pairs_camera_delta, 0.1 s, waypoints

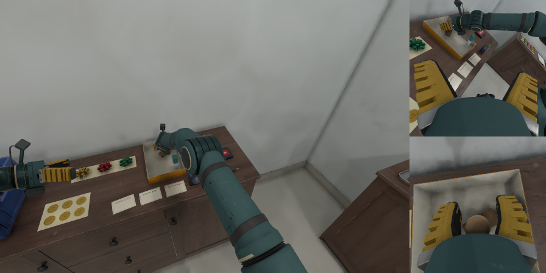R -217 49 982, -24 14 96, 93 -23 27, 53. L -407 96 571, 74 -9 67, 68 9 -73, 87. Camera 716, 0 -76 -65

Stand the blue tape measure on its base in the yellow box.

R: position x=+0 y=-1 z=-1 rotation rx=+0.0 ry=-0.3 rz=+0.1 grip=-1 | L: grip=+1
